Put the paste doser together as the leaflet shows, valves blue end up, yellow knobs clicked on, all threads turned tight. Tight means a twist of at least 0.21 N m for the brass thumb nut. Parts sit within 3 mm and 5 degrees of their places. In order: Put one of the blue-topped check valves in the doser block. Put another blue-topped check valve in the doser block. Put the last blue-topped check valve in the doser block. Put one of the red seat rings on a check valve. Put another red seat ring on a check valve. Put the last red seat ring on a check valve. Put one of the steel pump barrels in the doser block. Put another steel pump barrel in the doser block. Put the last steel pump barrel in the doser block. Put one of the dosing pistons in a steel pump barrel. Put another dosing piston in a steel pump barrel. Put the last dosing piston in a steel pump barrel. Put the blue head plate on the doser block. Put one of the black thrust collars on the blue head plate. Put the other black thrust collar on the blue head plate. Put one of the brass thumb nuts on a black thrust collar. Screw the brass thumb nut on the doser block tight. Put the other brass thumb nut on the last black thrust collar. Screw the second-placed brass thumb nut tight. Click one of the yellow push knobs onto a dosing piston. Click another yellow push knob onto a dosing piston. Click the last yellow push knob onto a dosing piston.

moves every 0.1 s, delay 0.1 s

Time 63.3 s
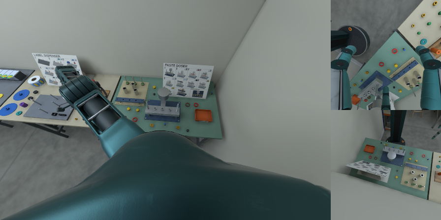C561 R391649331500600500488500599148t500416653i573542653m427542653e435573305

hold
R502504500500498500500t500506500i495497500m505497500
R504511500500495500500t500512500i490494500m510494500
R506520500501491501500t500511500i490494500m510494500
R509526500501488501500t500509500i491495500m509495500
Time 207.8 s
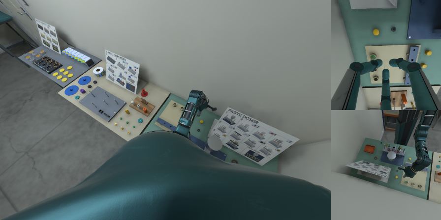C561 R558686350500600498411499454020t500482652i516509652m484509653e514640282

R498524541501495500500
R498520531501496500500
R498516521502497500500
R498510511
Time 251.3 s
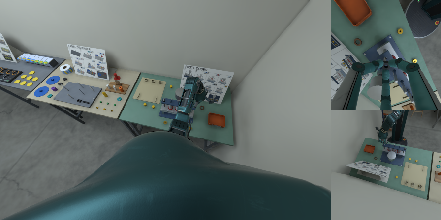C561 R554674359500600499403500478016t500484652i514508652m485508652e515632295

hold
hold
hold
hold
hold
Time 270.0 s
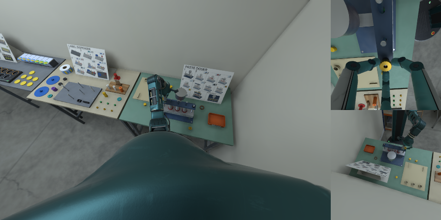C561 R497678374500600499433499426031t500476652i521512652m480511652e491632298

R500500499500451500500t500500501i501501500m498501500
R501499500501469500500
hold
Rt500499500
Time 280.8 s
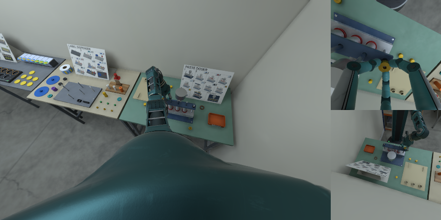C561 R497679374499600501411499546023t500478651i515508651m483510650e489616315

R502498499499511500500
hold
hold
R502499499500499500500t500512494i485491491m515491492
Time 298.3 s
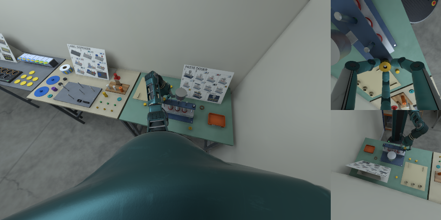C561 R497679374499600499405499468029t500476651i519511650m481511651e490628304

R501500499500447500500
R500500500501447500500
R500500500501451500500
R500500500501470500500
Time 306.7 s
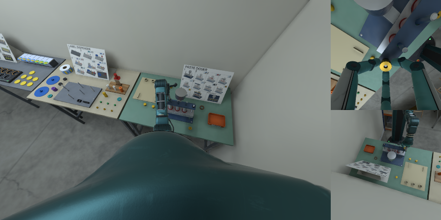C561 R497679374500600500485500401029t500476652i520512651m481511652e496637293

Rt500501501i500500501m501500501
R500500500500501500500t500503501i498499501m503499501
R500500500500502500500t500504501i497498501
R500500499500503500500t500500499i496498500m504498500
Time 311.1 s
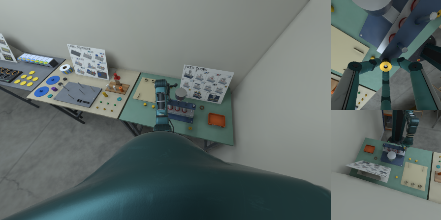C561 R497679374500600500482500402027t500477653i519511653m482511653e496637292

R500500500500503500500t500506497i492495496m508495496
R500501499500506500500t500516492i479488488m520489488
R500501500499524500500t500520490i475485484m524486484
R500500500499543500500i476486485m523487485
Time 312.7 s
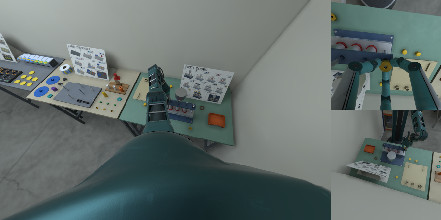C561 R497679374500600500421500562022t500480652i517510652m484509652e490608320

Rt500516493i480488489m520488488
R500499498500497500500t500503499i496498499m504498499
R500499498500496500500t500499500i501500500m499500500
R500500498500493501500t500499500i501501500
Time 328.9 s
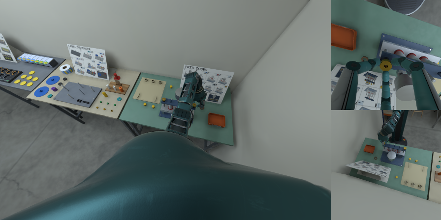C561 R554678360500600500412500548031t500476652i521512652m480512652e518623306

R500500499500449500500i501500500m499500500
R500501499500449500500
R500501499500449500500i501501500m499501500
R501500499501449500500
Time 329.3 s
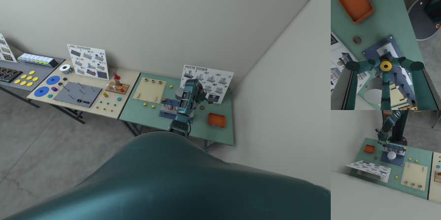C561 R554678360500600499407500462033t500475652i521512652m479512652e515633294

R500500499501452500500
R500500500501471500500t500499501
R501500500500490500500
hold
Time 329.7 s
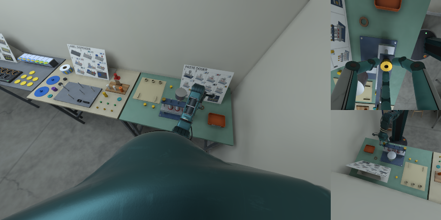C561 R554678360500600500441501419034t500474652i522513652m478513652e516637288

hold
hold
hold
R500500499500501500500t500505500i496498500m503498500
R500500499500503500500
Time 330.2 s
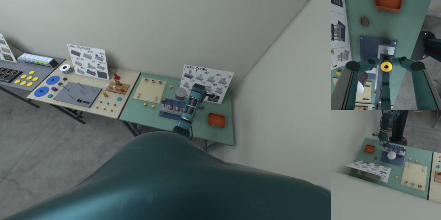C561 R554678360500600500441500419034t500474653i522513652m478513652e517637288

R500500500500503500500t500505500i496498500m503498500
R500500500500503500500t500505500i496498500m504498500
R499500500500503500500t500501500i499499500m501500500
R499501500500506500500t500510495i487493493m512493494
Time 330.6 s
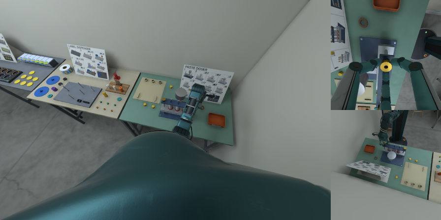C561 R555678360500600500438500422027t500479653i519511653m481511652e516637288

R499501500500523500500t500520489i475486484m524486485
R499500500500541500500t500527484i468482477m531482478
R499500500500549500500t500526485m530483479
R499500500500551500500
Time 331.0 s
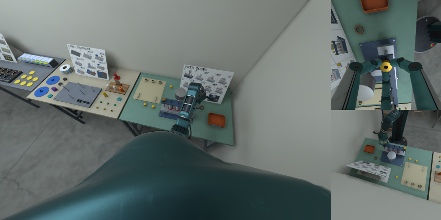C561 R554678360500600500415500447023t500481652i517510651m483510651e515636291

R499499500499551500500i470483479
R499499500499551500500t500525486
R499499500499551500500
R499499500499551500500
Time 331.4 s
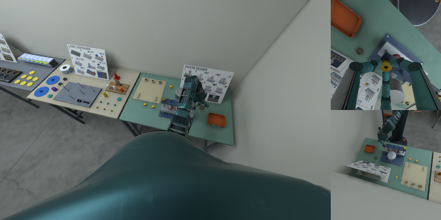C561 R554678360500600500402500521022t500481652i517510651m483510651e516628301

R499499501499551500500
R499499500499548500500
R500499500500530500500
hold
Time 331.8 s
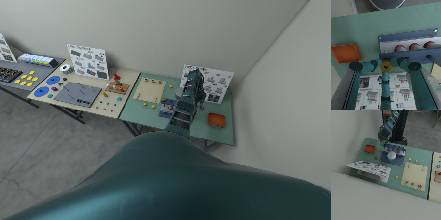C561 R554678360500600500444500583022t500481652i517510651m483510651e521613313

Rt500523487i473484481m526485482
R499499500500500500500t500524487i471483481m528484481
Rt500518491i478487487m522488487
Ri479487487m521488487
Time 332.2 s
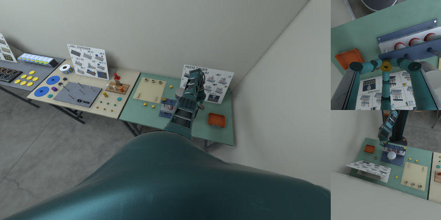C561 R555678359500600500451500587023t500481652i517510651m483510651e523612314

hold
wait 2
R500499500500499500500t500514494i483490491m516491491
R500499500500498500500t500505498i494497497m506497497
R499499500500497500500t500499500i501500500m499500500
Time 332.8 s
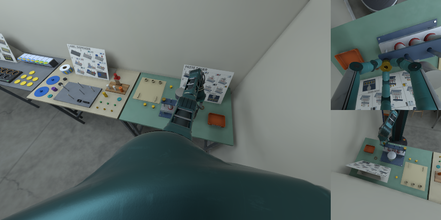C561 R554678359500600500451500587023t500480652i517510652m483510651e522612313

R500500500500494500500t500499500
R500500501500477500500t500499500i501501500m499501500
R499500501500458500500t500498500i502501500m498501500
R499500499500450500500t500498499
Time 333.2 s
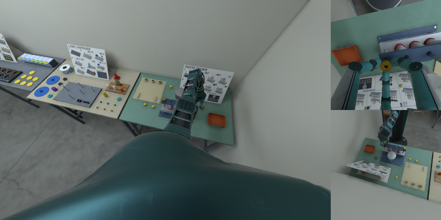C561 R554678360500600500436500577028t500478653i519511652m481511652e521615311

R500500499500449500500
R500500499500448500500
R500500499500449500500t500499500
R500501499501449500500i501501500m499500500
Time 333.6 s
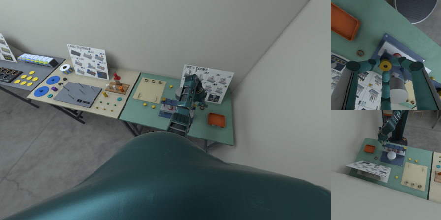C561 R554678360500600500402500520031t500476652i521512652m479512652e516629300

R500501499501449500500
R500500499500449500500m499501500
R501500500500453500500
R501500500501471500500t500499500
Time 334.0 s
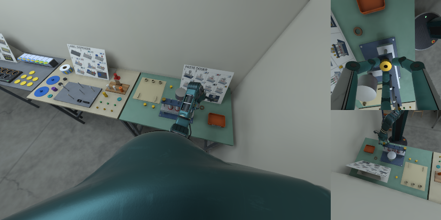C561 R554678360500600499422500437033t500475652i522513652m479512652e515636290

R501500499501490500500
hold
R500500500500500500500
hold
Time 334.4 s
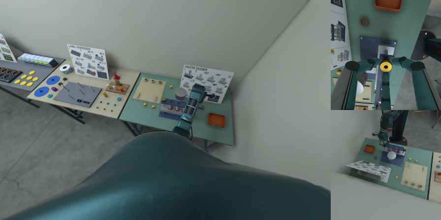C561 R554678360500600500441500419034t500474652i522513652m478513652e516637287

hold
R500500500500501500500t500502500i498499500m501499500
R499500500500503500500t500504500i496498500m503498500
R499500500500503500500
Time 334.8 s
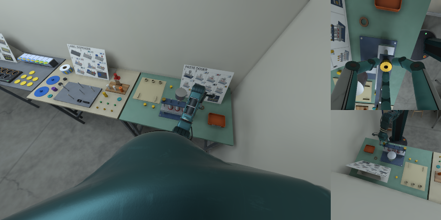C561 R554678360500600500440501420033t500475652i521512652m479512652e516637287

R500500500500503500500t500504500i496498500m503498500
R500501500500503500500t500504500i501500500m503498500
R500501500500506500500t500499500i499499499m499500500
R499501499499523500500t500509496i486492493m512493494
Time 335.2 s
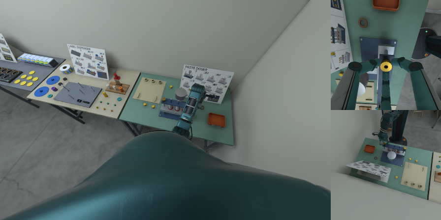C561 R554678360500600501436501423028t500479653i520512653m481511652e516637288

R499501499499541501500t500517492i476486487m521488488
R500500501500549500500t500516493i481489490m519489490
R500499501500551499500t500518491i479488488m521488488
R500499501500551499500t500520489i476486485m524486485
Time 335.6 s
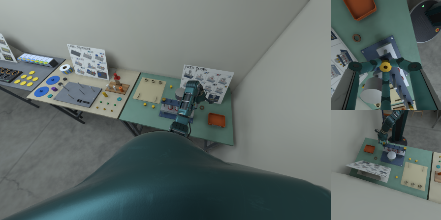C561 R554678359500600500404500474023t500479652i517510651m483510651e515634293

R500500500500551500500t500523487i473484482m526485482
R500499500500551500500t500525486i471483479m529483479
R500499501499550500500
R500499501499550500500
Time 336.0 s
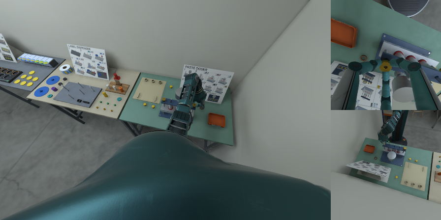C561 R554678359500600500413500549022t500480651i517510651m483510651e517625304

R500499500500547500500i471483480m528483480
R500499499500530500500
hold
Rt500522488i474484482m526484482
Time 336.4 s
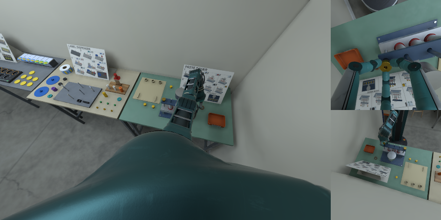C561 R554678359500600500451500587022t500480651i517510651m483510651e522612313

Rt500517492i480488488m520488488
Rt500513494i485491492m515490492
R500499500500499500500t500505498i494497498m506496498
R500499500500498500500t500499500i500500499m500500499
R500499500500497500500i501500500m499500500
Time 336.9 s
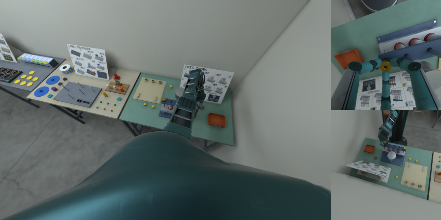C561 R554678359500600500451500587024t500479652i517510652m483510652e522611313

R500500500500494500500t500499499i501500499m499501499
R500500500500477500500t500499500i501501500
R500500500500458500500t500499500
R499500499500450500500m499500500
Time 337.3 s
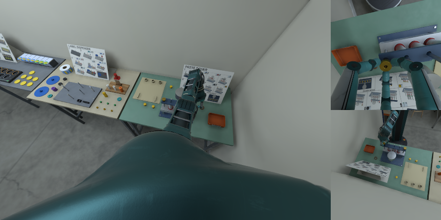C561 R554678360500600500436500577029t500477652i520511652m481511651e521615311

R499500499500449500500
R500500499501449500500
R500500499501449500500
R500500499500449500500i501500500
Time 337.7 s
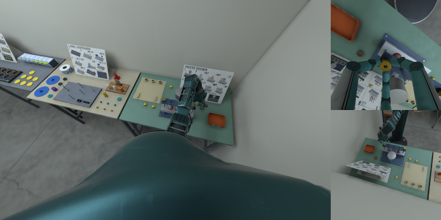C561 R554678360500600500402500521030t500476652i520511652m480511651e516629300

R500500500500448500500m499501501
R500500500501449500500
R500500499501453500500t500499500i501501500m498501501
R501500499501470500500
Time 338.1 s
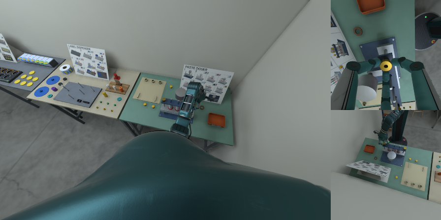C561 R554678360500600500422500437031t500476652i521512652m480512652e515636290

hold
R500500500500499500500
Rt500499500i501501500
Rt500502500i499499500m502499500
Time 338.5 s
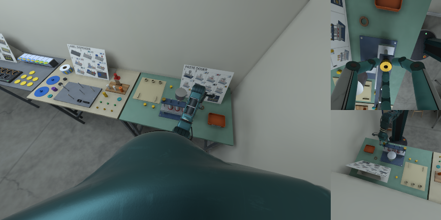C561 R554678360500600500441500419033t500475652i521512652m479512652e516637287

R500500500500501500500t500504500i497498500m504498500
R500501500500503500500
R500501500500503500500t500504500i497498500m504498500
R500500500500503500500t500499500i501500500m504498500
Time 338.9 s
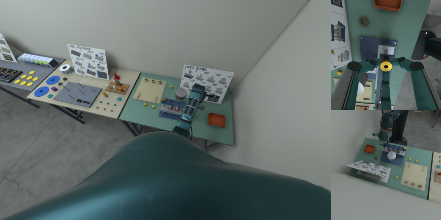C561 R554678360500600500440500420028t500478652i520512652m481511652e516637287

R500500500500503500500t500504499i495497498m505497498
R500500500499506500500t500514494i482490491m517490490
R500501499499523500500t500519491i476486486m523487485
R500500500500541500500i478487487
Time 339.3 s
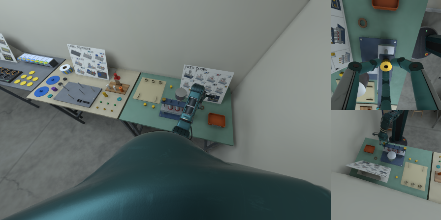C561 R554678360500600500435500424024t500479652i518511652m483510652e516637288

R500500500500549500500t500519490i477487486m523487485
R500500500500551500500t500521489i475485484m526485483
R500500500500551500500t500523487i472484481m528484480
R499500500499550500500t500524486i471483479m530483478
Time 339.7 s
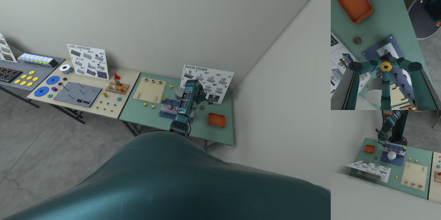C561 R554678360500600500401500483023t500480652i518510651m484509652e515633295

R499500500499551500500
R499499500500551500500
R499499500500551500500
R499499500499547500500
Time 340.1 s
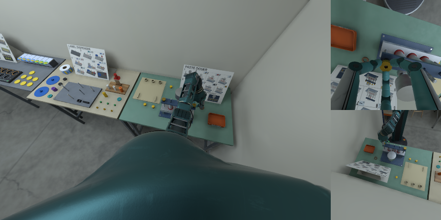C561 R554678360500600501418500557022t500480651i517510651m484509651e518621307

R499499499499529500500
hold
Rt500521489i474485483m527484482
Rt500516492i480488488m521487487
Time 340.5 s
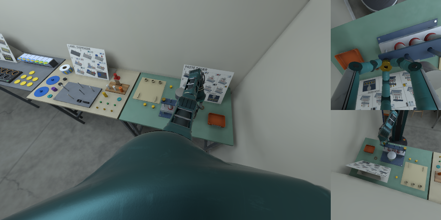C561 R554678359500600500451501587022t500480651i517510651m484509651e522611313

Rt500513494i483490491m518490490
R499499499500499500500t500505498i494496497m507496497
R499499500500498500500t500499500i501500500m500500499
R499500500500497500500m499500500
